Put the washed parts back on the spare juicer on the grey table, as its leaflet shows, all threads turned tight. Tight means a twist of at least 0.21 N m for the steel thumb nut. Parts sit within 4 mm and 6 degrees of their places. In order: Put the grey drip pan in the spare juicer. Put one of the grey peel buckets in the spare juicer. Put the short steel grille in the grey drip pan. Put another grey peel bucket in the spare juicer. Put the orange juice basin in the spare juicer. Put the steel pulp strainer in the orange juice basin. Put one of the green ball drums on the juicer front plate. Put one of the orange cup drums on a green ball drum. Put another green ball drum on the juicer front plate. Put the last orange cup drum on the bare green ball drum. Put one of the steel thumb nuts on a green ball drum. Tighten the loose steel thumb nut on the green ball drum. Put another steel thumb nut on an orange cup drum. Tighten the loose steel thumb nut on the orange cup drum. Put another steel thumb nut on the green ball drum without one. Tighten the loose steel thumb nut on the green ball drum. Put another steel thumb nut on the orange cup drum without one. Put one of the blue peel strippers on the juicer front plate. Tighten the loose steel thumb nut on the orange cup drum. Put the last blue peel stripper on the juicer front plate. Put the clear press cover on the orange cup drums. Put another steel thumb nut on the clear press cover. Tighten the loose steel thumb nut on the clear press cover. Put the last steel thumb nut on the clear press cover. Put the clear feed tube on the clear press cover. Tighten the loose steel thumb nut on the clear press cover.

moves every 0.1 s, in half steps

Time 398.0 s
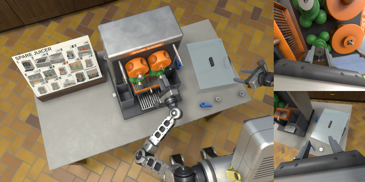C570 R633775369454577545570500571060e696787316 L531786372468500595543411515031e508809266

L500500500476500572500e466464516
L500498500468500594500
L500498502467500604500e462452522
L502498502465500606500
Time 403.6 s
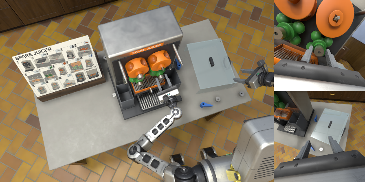C570 R633775369454577545570500571060e696787316 L531785373468500595589466530043e500800270

L500500500535500396500
L500500500530500410500
L500500498524500432460e530530488
L500500500514500462460
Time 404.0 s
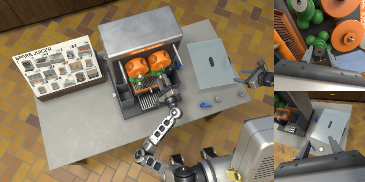C570 R633775369454577545570500571060e696787316 L531786372468500595547413516043e507809266

L500500500504500488460
hold
L500500500500500500460
hold
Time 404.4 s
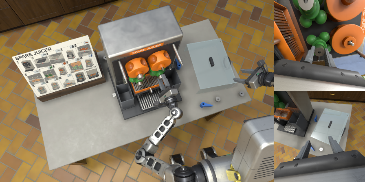C570 R633775369454577545570500571060e696787316 L531786372468500595541410514031e508809266

L500500500498500508500
L502500500488500538500
L502500500476500570500e468466514
L502500500468500592500
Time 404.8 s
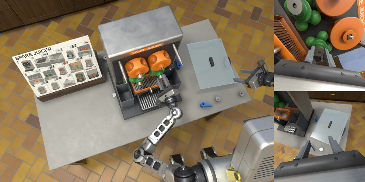C570 R632775369454577545570500571060e696787316 L531786372468500595564427522031e504806268

L502500500465500604500e460452522
L502500500465500608500
L502500500465500608500
L502500500463500608500e474452522
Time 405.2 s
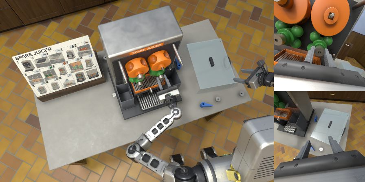C570 R632775369454577545570500571060e696787316 L531786372468500595595503532031e497796272

L504500500463500608500
L504500500463500606500
L504500500463500606500e484456520
L504500500463500608500
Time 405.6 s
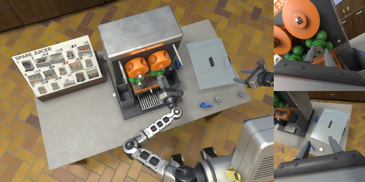C570 R632775369454577545570500571060e696787316 L531785373468500595559578520031e492786276

L504500500463500608500
L504502500463500608500e490458520
L504502500463502608500
L504502500463502608500
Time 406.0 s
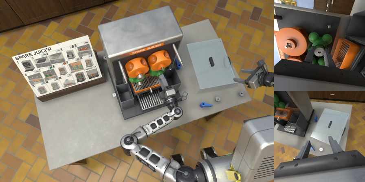C570 R633775369454577545570500571060e696787316 L531785373468500595481598494031e490777280

L504502500463500606500
L504502500463500606500e498460518
L504504500463500608500
L504504500463500608500e502456520
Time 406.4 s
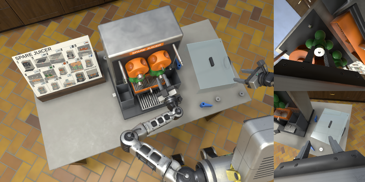C570 R632775369454577545570500571060e696787316 L531785373468499595417549472031e489768284

L502504500461500608500
L502500500461500608500
L502498500463500610500e508452520
L502498500463502612500
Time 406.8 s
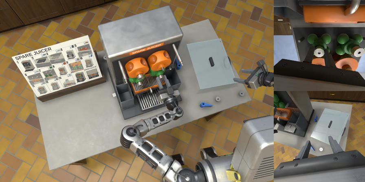C570 R632775369454577545570500571060e696787316 L531786373468500595411466470032e491759288

L502498500463500608500
Re500500500 L502498500468500594500e518454522
L504500500474502572500
L502500500486500540500
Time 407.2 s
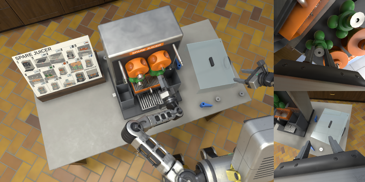C570 R632775369454577545570500571060e696787316 L531786372468500595454413484031e493749291

hold
hold
L502502500492500522500
L502502500486500538500e502502502
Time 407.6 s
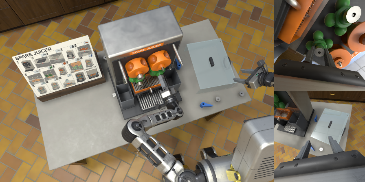C570 R632775369454577545570500571060e696787316 L531785372468500595464408488031e494748292

L502502500490500528500
L500502500
hold
hold
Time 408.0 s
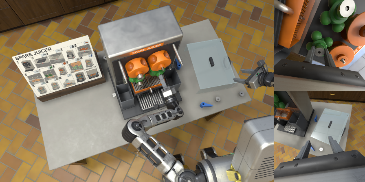C570 R632775369454577545570500571060e696787315 L531785373468500595475404491031e494749292

L500502500498500502519
hold
hold
hold
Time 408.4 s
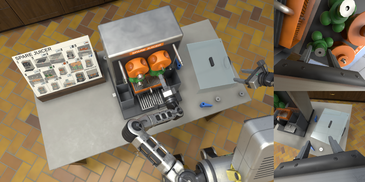C570 R633775369454577545570500571060e696787315 L531786373468500595476403492050e494749292

L502498496504500492500
L504498490508500480500
L506500480512500464500
L510500470518500446500
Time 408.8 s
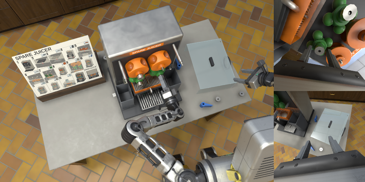C570 R633775369454577545570500571060e696787315 L532786370468500595461409487050e493751291

L512500464522500434500
L512500464524500432500
L512500468522500442500
L510500478516500456500
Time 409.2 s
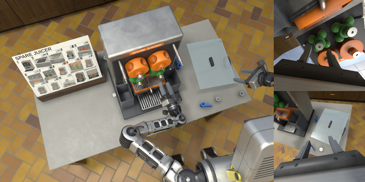C570 R632775369454577545570500571060e696787315 L535786362468500595424440475050e490759286

L504500488510500474500
L502500494504500490500
hold
hold
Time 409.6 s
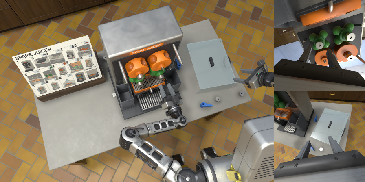C570 R633775369454577545570500571060e696787315 L535786361468500595417451472050e489761285

hold
R512518500496500496496e520492492 L498500500502500488500
R526542500492498490500e536488482 L496500498502500470500
R544570500486498482500e538494474 L496502496504498450500e490504486
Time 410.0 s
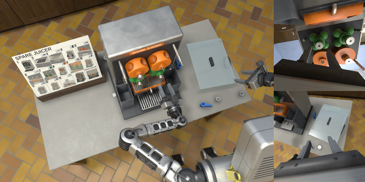C570 R636782369458581541569500572056e700786313 L535785360468504595411465471050e488762284

R556590500480498478500 L496502494506496436500
R564602500476498476500 L494502492506496428500
R566604498476498474500 L494502492506494426500
R566604498478498474500 L494502492506490426500
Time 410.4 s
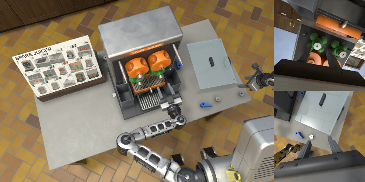C570 R650804369474593525568500573056e706787307 L534786359470517594407518467050e486764279

R566604498478498474500 L494504494506488426500
R568602498476498474500 L494502494504486426500e492504482
R566600498476498474500 L494502492504482428500
R560600498478498476500 L496502492504480428500
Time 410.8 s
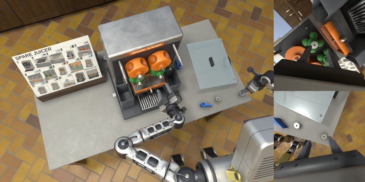C570 R665827368492599507567500575056e707788305 L533787357472530591436565459050e484766275

R550594498482498480500 L494502492504478428500
R534584500490498488500 L494502492504476430500
R518574500496498494500 L494502492502474430500
R506556500498500496500 L494502492502472430500e496500490
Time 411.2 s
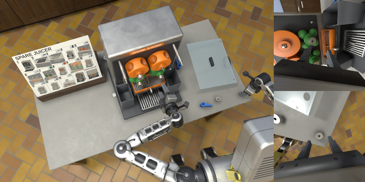C570 R671845368500600500566501576056e705791304 L531787355475543587488587453050e483769272

R500536500 L494502492502468432500
R500516500 L494500492500466434500
L496502490500466434500
L494502490500462434500
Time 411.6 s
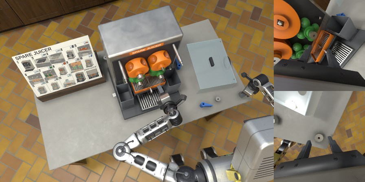C570 R671848368500600500566500575056e704793304 L530787353479555581544579458050e482770270

R498500500 L494502492498460436500
L496500492498458438500
L494500490498456440500
L494502490496454440500
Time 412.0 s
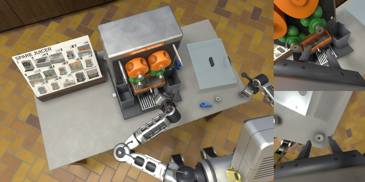C570 R671848368500600500566500575056e704793304 L529787351482566573586547479050e483772270

L494502492496454442500
L496502492496452446500e504508504
L496500492496452450500e504504506
L496500492496462460500e504506504
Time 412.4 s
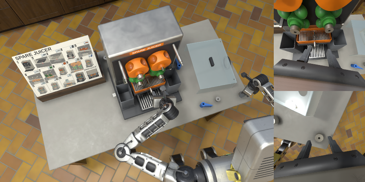C570 R671848368500600500566500575056e704793304 L528788349486574565599508511050e484774271

L496500494496474474500
L498500498498488488500
L500500500500496496500
L500500500
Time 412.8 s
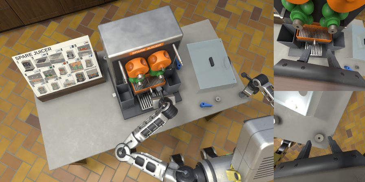C570 R671848368500600500566500575056e704793304 L527788349487577563598500520050e484775271

hold
hold
R500508500
R500518502
R498528502
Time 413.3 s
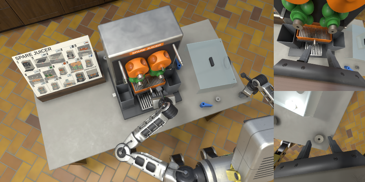C570 R671850368500600500566500575056e704794304 L527788349487577563598500520050e484775271

R498532502
R498526500
R498514500
R500506500
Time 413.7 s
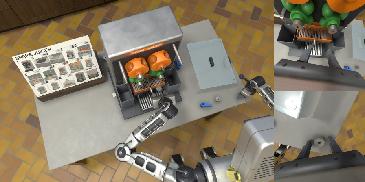C570 R671855368500600500566500575056e702795304 L527788349487577563598500520050e485775271

hold
hold
R500500500500500500460
R500500500500500500460
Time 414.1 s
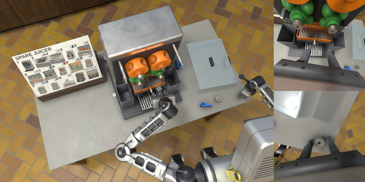C570 R671855368500600500566500575033e702795304 L527788349487577563598500520050e484775271

R500500500500500500460
R500500500500500500490
R500500500500500500490
R500500500500500500490
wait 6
R500490500 L516510500494510506500
R500474500 L536522502488522514500
